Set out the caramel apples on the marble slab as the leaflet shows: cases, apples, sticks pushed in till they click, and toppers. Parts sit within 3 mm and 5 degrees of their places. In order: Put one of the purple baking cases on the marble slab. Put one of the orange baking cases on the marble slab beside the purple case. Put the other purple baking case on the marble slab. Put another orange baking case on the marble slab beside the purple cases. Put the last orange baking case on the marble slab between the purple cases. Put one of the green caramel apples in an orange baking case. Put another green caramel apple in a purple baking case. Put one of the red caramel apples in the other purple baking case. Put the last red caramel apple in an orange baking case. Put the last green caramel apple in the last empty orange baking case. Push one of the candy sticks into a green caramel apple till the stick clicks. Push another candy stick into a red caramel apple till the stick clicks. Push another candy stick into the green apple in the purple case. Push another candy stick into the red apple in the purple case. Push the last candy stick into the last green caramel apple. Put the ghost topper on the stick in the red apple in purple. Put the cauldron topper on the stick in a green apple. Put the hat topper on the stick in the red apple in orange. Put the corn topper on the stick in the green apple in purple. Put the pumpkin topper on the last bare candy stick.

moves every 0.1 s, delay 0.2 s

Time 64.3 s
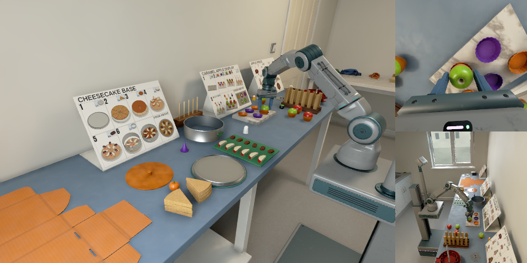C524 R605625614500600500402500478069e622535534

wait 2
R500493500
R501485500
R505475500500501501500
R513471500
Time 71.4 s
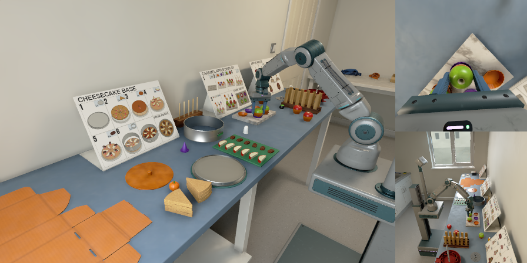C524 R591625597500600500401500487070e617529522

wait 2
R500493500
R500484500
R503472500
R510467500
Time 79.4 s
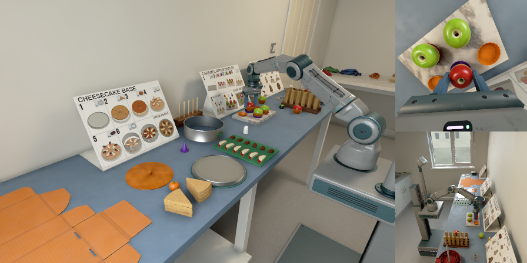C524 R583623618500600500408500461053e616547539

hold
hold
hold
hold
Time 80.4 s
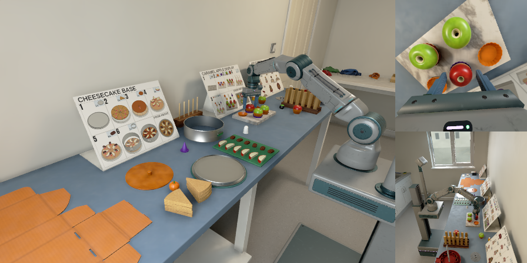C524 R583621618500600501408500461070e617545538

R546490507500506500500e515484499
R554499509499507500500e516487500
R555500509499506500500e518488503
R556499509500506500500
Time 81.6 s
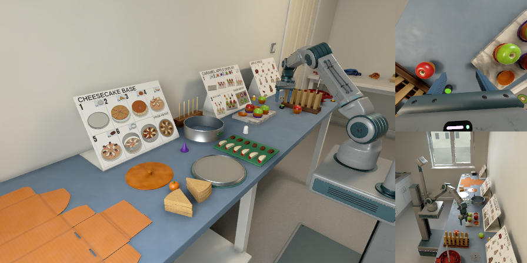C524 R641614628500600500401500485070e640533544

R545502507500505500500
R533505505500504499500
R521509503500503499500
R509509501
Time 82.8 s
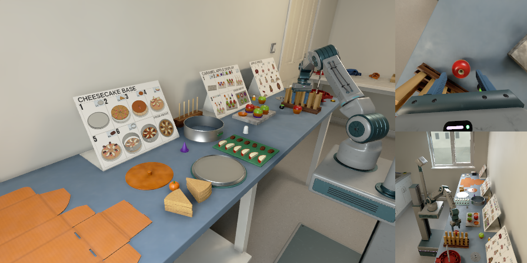C524 R664618632500600500400500495070e649536549

R500524501
R500521500e496510505
R500515500
R500508500
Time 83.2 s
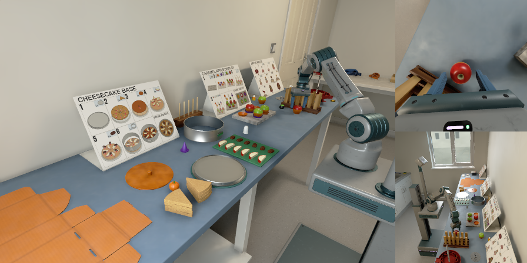C524 R664627632500600500400500495070e648539551

R500505499500500501460
R500503500500500500460
R500502500500500500460
R500502500500500500490
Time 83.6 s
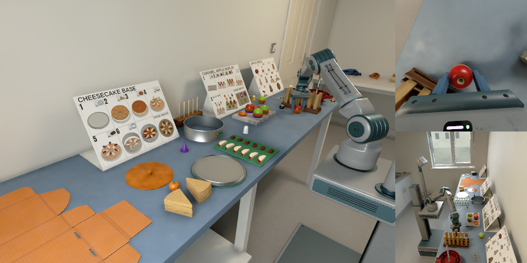C524 R664629632500600500400500495052e648540552

R500502500500500500490
R500502500500500500490
hold
hold
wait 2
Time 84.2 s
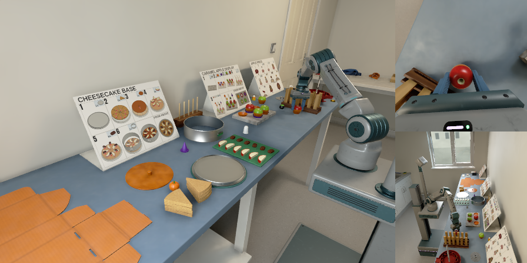C524 R664629632500600500400500495052e648540552

R500492500
R497483500
R486474501
R472474501
R457479503
R448486503
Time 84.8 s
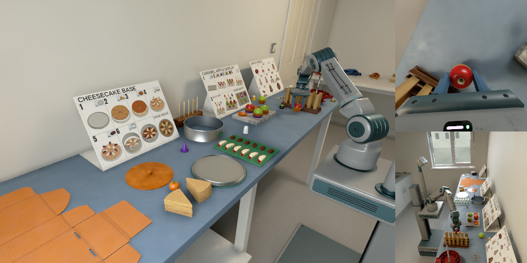C524 R661622632500600500400500495051e646538549

R443491503
R442494502
R442495503
R442495502
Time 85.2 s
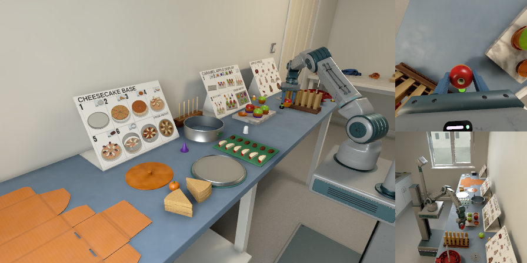C524 R640617633500600500400500495051e638540548

R442496503
R442496503
R445498503
R450500502
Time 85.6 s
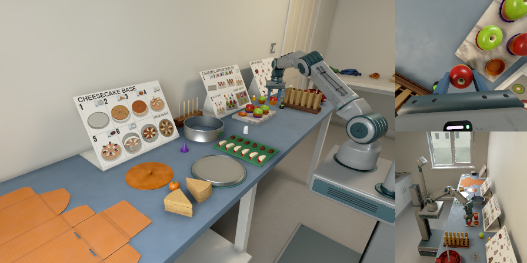C524 R617615634500600500400500495051e630547548

R462504501
R474506501
R487506501
R495505501
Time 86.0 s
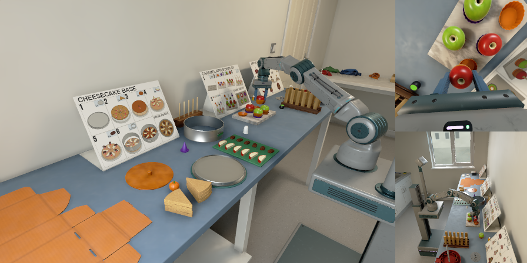C524 R599615634501600500400501495051e625556551

hold
R500501500
hold
hold
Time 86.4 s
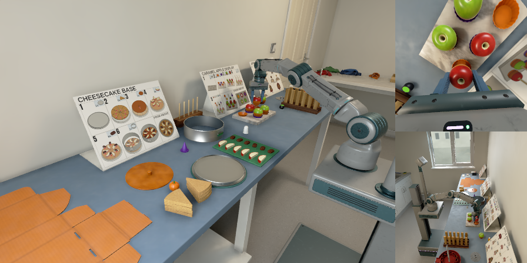C524 R596617634500600500400500495051e625557552

R500505500
R501512500
R500516500
R500515500
R500511500
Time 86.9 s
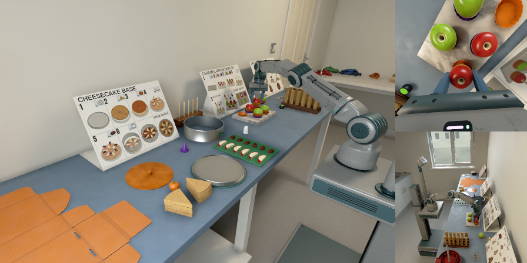C524 R597621635500600500400500495051e624558552

R500507500500500500518
R500503500
hold
hold
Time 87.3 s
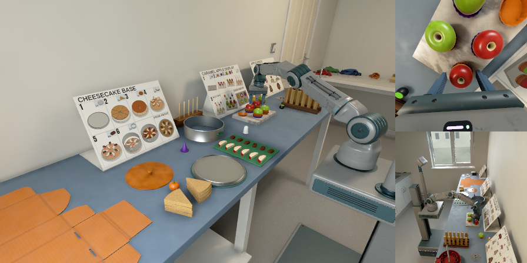C524 R596624635500600500400500495069e624559552

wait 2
R500493500
R500484500
R503472500503499500500e498484490
R509466499506498500500
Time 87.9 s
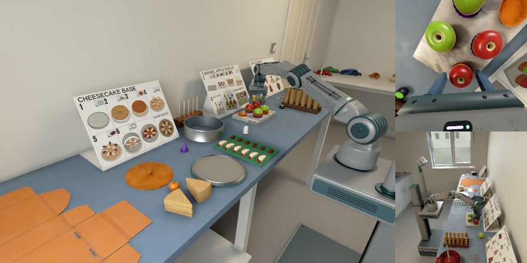C524 R596622635500600500400500495069e624558552

R518466496508497501500
R526473494509497501500
R526486493507497500500
R519496494505498500500
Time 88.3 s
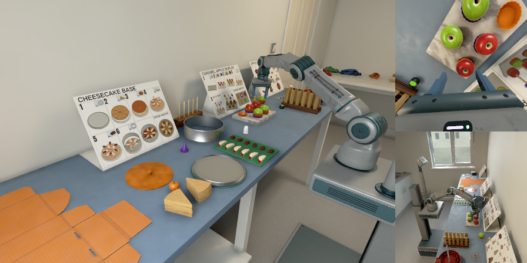C524 R603610634499600510400499492069e624544543

R510503497
R505503500
R501502500
hold
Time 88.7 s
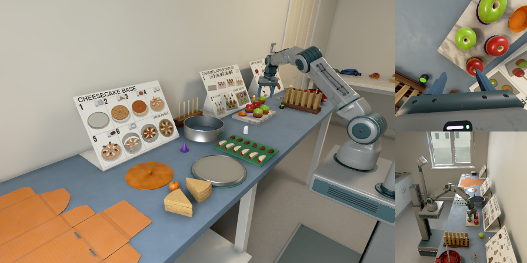C524 R608609632498599514401500490069e626537539

hold
hold
B501500495
B503500481
B507500462
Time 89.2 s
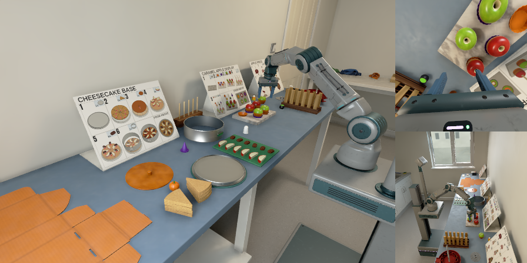C524 R608610632498599514401500490069e626538539

R502501501 B510499444
B512499434
R502500501 B511499433
B510499442
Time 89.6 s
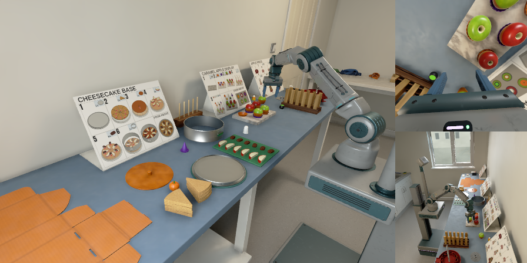C524 R625610641500599514400500501069e633538549

B507500458
R498500499 B504500478
B506500501
R497499499 B517500524
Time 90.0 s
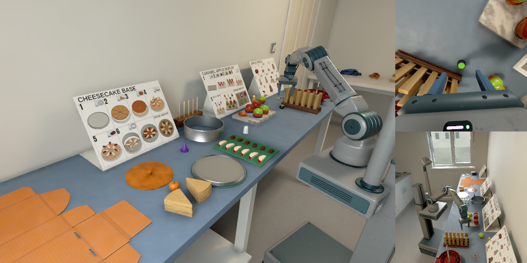C524 R649610651502599514401500516069e642538556

R497500501 B531501545
B541502559
R497501500 B544503563
B541502557
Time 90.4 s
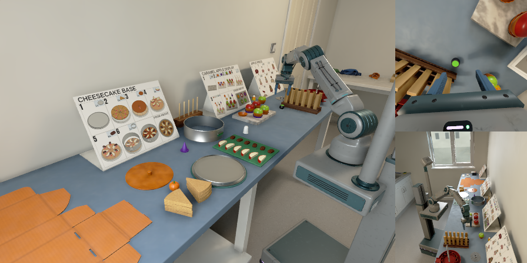C524 R631610654501599514400499509069e627538560

B532501543
B518501522
R503499500
hold
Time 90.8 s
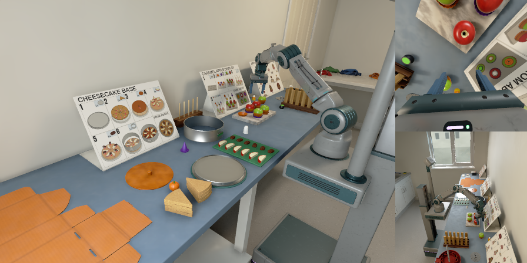C524 R594610657499599514400500494069e608538564

R502499500
hold
hold
R505501505500499500500
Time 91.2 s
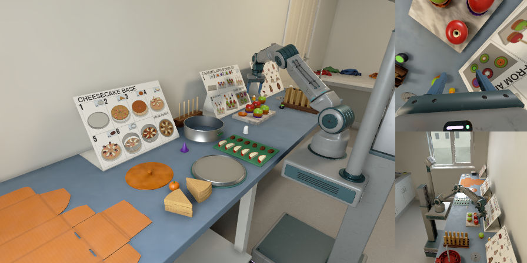C524 R594610657499599514400500494069e609538564

R511502511500498500500
R520504519500496500500
R526504525500495500500
R532506531500494500500
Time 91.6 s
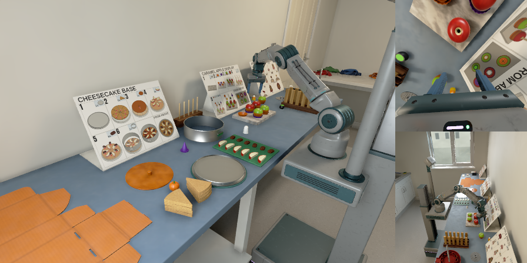C524 R597610660499599514400500492069e611540567

R535508534500493500500
R534509532500494500500
R529510527500495500500
R520510520500496500500
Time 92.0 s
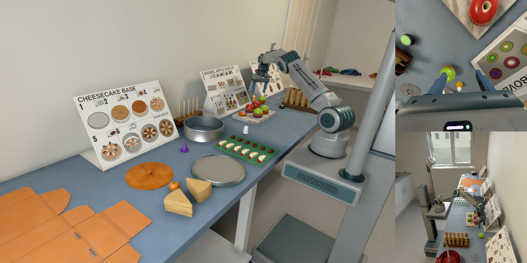C524 R610613673498599514401500483069e621551579

R513509513500497500500
R506507507
R503504503
hold
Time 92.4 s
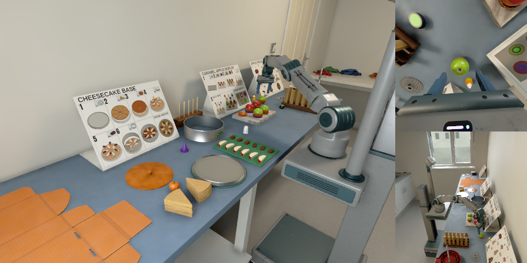C524 R617616680497599513402500478069e628560585

R500500500
hold
hold
R499506501
R498513501
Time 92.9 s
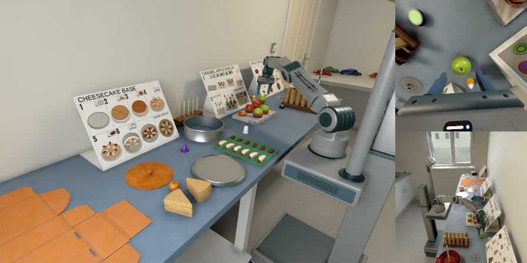C524 R618617681497599513402500478069e628560585

R498521501
R499524500
R501522500
R501516500
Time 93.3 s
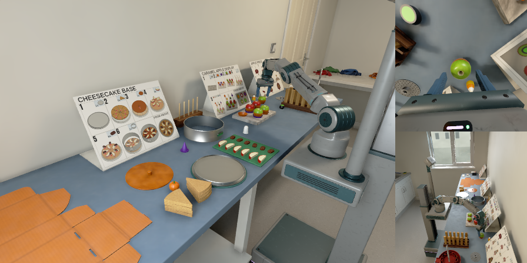C524 R617624681497599513402500478069e627562586

R500509500
R500505500501500500460
R500502500501500500460
R500501500500500500460
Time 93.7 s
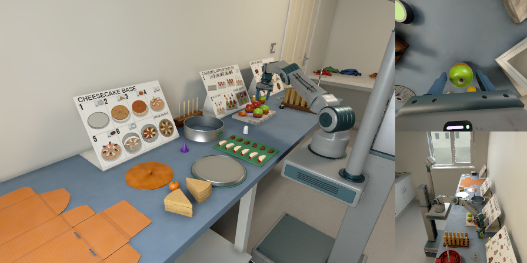C524 R617629681497599514402500478058e626563586

R500500500500500500490
R500500500500500500490
R500500500500500501490
hold
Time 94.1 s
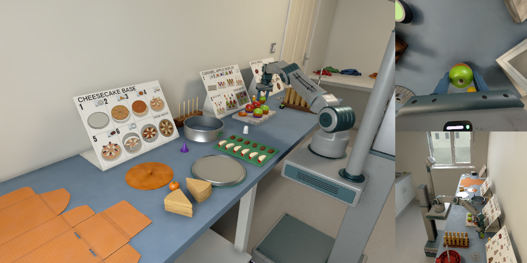C524 R617629681497599514402501478052e626563586

hold
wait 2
R500492500
R500482499
R499467497
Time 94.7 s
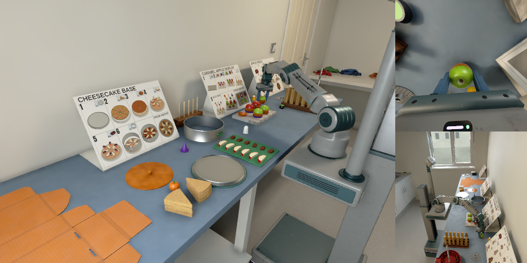C524 R617629681497599514402500478052e626563586

R495459492500499500500
R487458481
R480465468500499500500e477454469
R473476458500499499500
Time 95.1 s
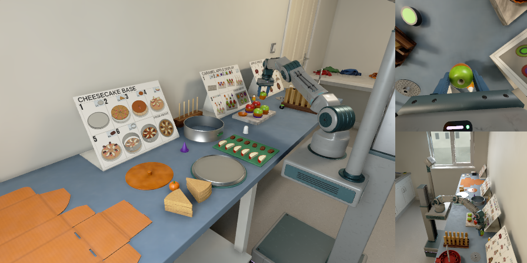C524 R616616679496599514403500478052e625554582

R471486453500498499500
R470495451
R471497451
R470499451500499500500
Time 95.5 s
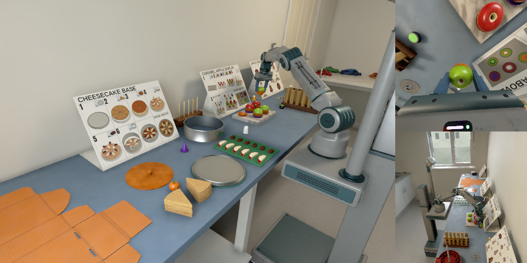C524 R606608662496599514403500476052e615535565

R469499451500498500500
R470499451
R469499451499499500500
R470500451499499500500
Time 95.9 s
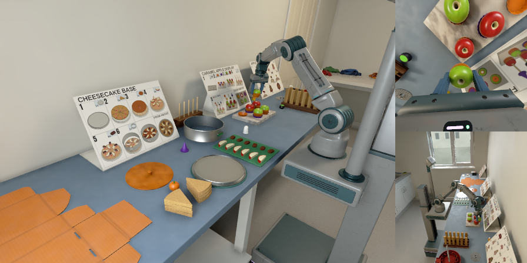C524 R594608642496599515404500474052e610523549

R469500451499498500500
R470501451
R470503452e494488468
R472509456500499500500e493492472
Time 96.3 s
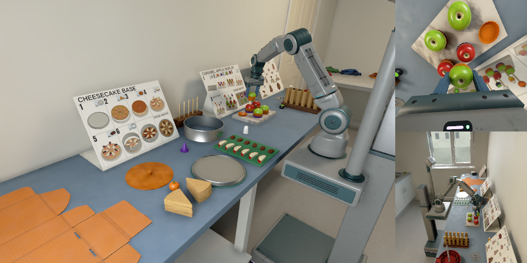C524 R582608622496599514404500472052e609516535

R475514461500498500500e493495478
R484518473
R491517485
R497514494
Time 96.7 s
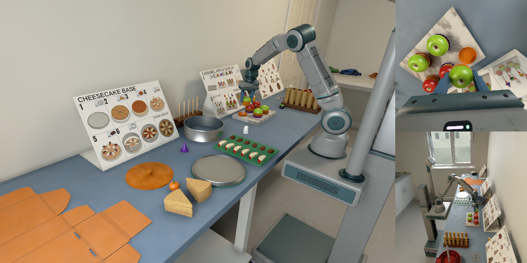C524 R571612605496599514405500470052e606514526

R499508498
R500503500
hold
R500500500
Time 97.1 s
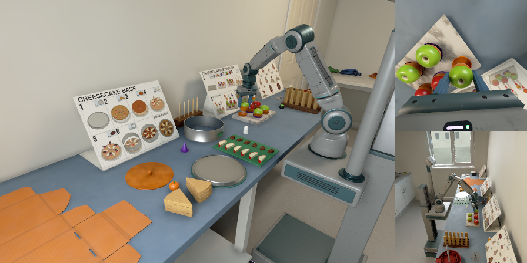C524 R570617602496599514405500470052e605515527

hold
hold
R498506500
R496513500
R497517499
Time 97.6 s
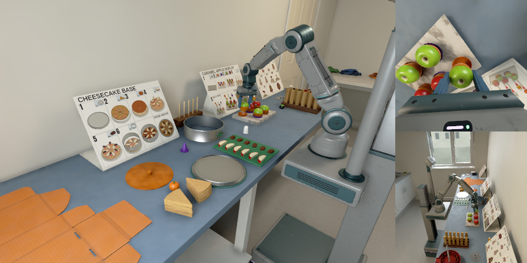C524 R570618603496599514405500470052e604515527

R499516500
R500512500
R500508500500500500518
R500503500
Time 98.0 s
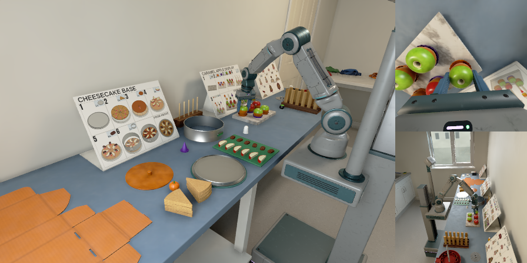C524 R569624602496599513405500470052e602517529

hold
hold
hold
hold
R500492500
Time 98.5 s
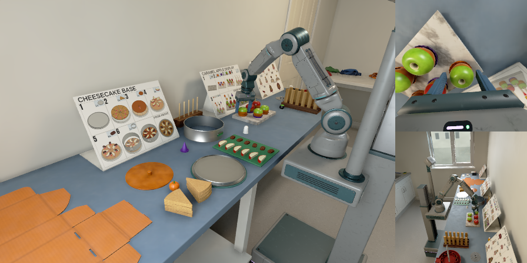C524 R569625602496599513405500470070e601518529

R499482500
R496469500501501500500
R491461499502502500496
R477459497502503501500
R464462496502503501481
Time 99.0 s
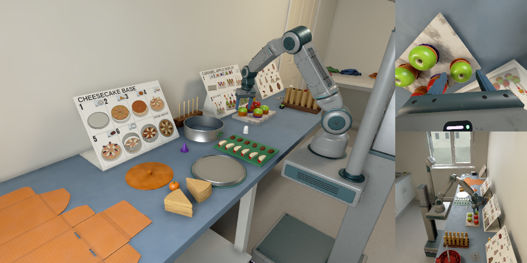C524 R568617602496599514404500471070e604514525

R453470495503503501500
R448478494503503500484
R446484493503504500500
R445487493503504501487
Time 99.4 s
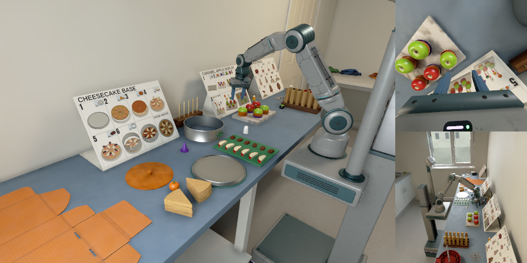C524 R553603600495598518403500475037e600516521

R444490493503503501500
R444491493503503501500
R443493494503503501500
R444493493503503501500
